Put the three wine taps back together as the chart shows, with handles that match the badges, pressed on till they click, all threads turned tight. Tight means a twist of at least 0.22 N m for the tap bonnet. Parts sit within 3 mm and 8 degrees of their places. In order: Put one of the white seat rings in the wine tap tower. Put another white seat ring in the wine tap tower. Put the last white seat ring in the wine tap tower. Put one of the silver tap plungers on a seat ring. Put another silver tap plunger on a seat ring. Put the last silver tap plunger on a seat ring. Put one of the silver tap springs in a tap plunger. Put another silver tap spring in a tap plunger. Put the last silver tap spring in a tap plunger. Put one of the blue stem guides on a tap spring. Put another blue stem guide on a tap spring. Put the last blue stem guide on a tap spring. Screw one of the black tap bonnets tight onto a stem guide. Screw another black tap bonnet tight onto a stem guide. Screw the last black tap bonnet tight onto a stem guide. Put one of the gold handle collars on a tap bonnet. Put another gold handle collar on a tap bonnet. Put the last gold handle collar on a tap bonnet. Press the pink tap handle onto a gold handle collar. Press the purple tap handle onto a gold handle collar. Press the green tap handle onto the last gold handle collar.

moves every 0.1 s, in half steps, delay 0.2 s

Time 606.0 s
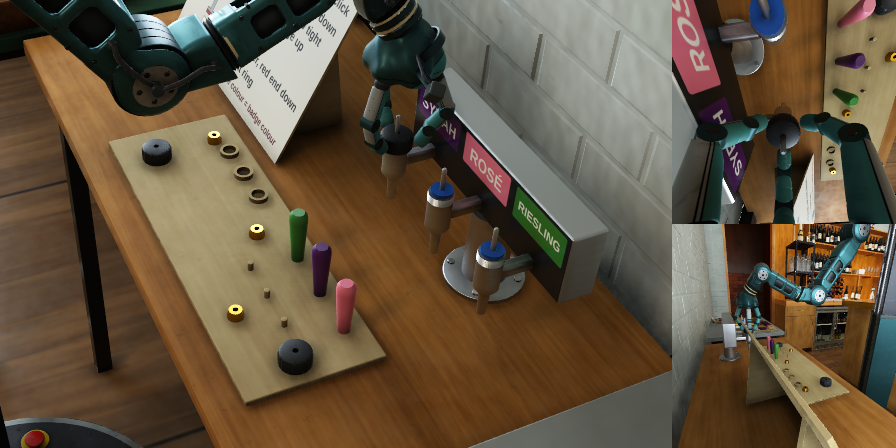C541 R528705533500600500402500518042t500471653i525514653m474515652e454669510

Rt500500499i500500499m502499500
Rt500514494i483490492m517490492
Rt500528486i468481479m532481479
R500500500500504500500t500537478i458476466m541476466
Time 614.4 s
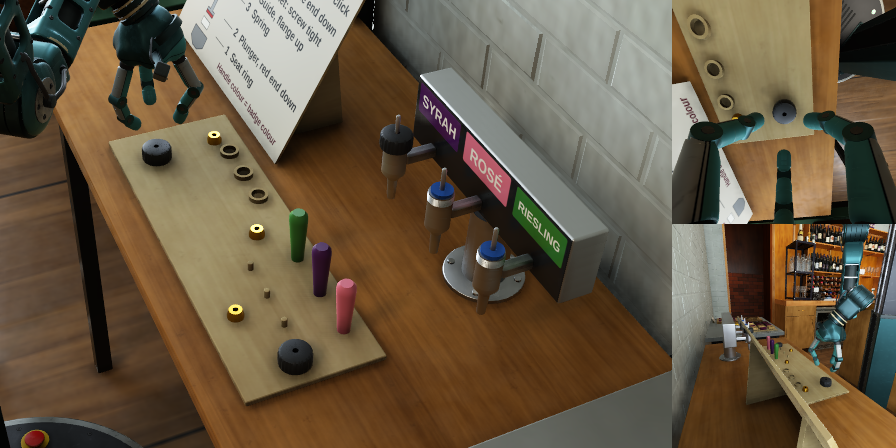C541 R445730571500600499402500522054t500465652i530517652m470517652e415681511

hold
hold
hold
hold
R501522497
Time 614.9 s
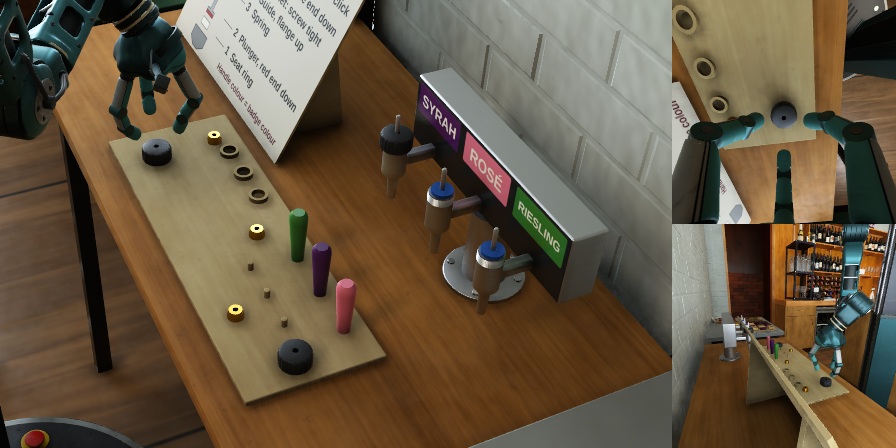C541 R445731571500600500402500522054t500465652i530517652m470517652e415681511

R501544497
R501550497
R500542500
R500530500
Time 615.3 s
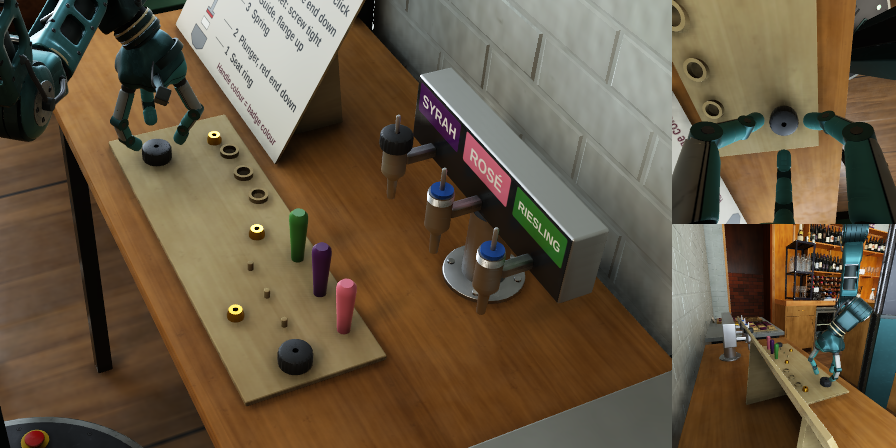C541 R446738571500600500402500522054t500465652i530517652m470517652e415681510

R500518500
hold
R500502500
hold
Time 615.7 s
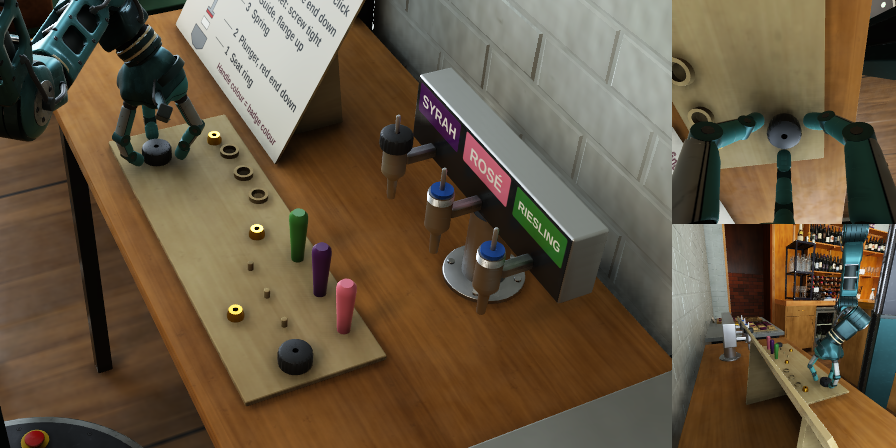C541 R446743571500600500402500522054t500465652i530517652m470517652e415681510

hold
Rt500503500i498499500m502499500
Rt500508500i493496500m506496500
Rt500502500i498499500m502499500
Rt500507498i491495497m509495497
Rt500504500i497499500m502499500
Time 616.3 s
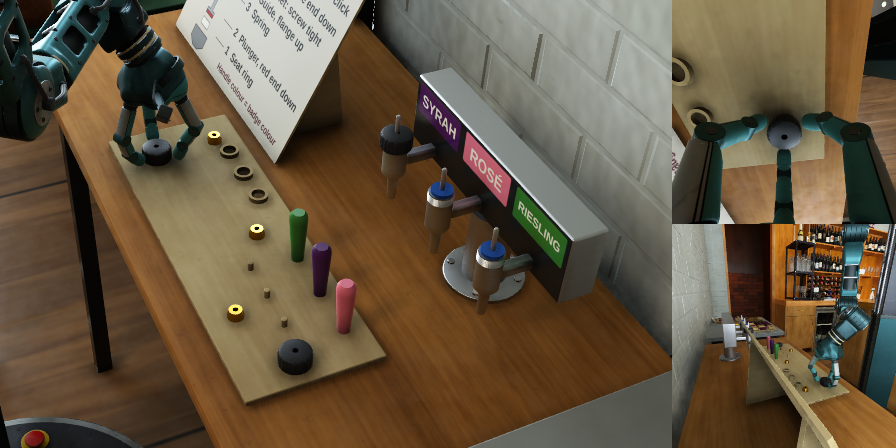C541 R446743571500600500402500522044t500470652i526515652m474515652e415681510

Ri497498501m502499501
Rt500501500i499499500m501499500
Rt500506497i490494496m510494496
Rt500509496i486492494m514492494
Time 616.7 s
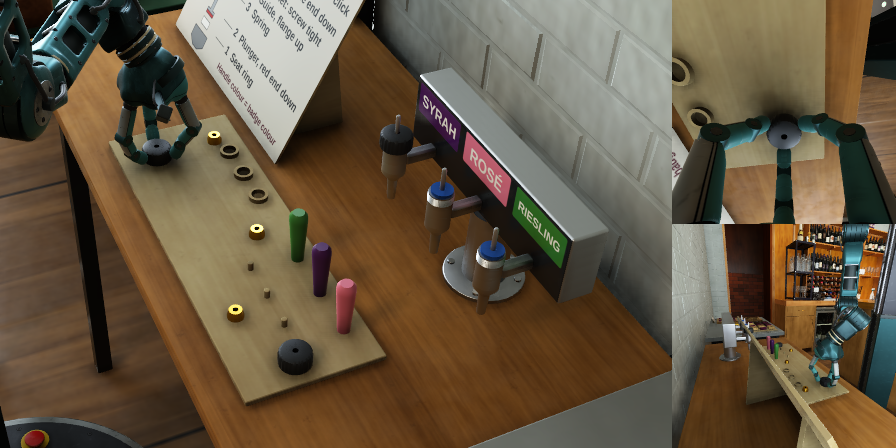C541 R446743571500600500402500522039t500473652i524514652m476514652e415681510

Rt500509496i486492494m514492494
Rt500510496i485492493m515492493
Rt500512495i483491492m517491492
Rt500513495i482490491m518490491
Ri482490491
Ri482490491
R500494500
R502470499
